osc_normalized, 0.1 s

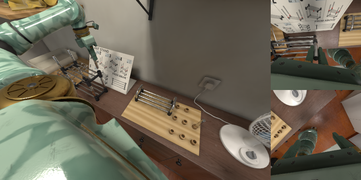R 342 -334 1052, 0 0 -100, -18 -98 0, 110. L 291 581 1109, 9 -1 -100, 1 -100 1, 15. Base. Head 46 49. Camera 118 56 1380, 46 47 -75, 72 -70 0

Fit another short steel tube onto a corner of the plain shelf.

[0.000, 0.000, 0.000, 0.000, 0.000, 0.000, -1.00, 0.002, 0.001, -0.050, 0.000, 0.000, 0.000, 1.00, 0.000, 0.000, 0.000, 0.000, 0.000]
